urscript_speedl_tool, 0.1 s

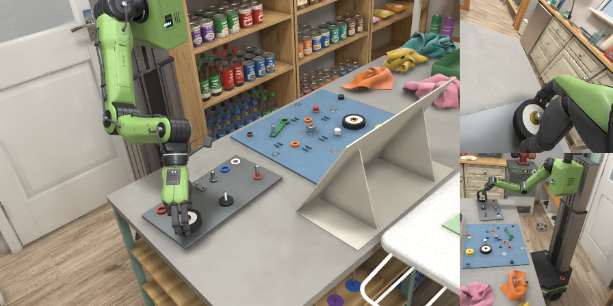R -194 717 833, 0 100 0, -9 0 -100, 71, tips 15 4 124, 24 89 126, 6 89 125, -10 43 55. Base. Camera 760, -6 54 84, 99 12 0

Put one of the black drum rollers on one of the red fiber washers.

speedl(in_tool([0.000, 0.000, 0.000, 0.00, 0.00, 0.00]), a=5)
rq_move(36)
set_thumb([-0.001, -0.054, 0.000])
set_index([0.000, 0.051, 0.000])
set_middle([0.000, 0.041, 0.000])
set_ring([0.000, -0.010, 0.031])
set_base([0.000, 0.000, 0.00])
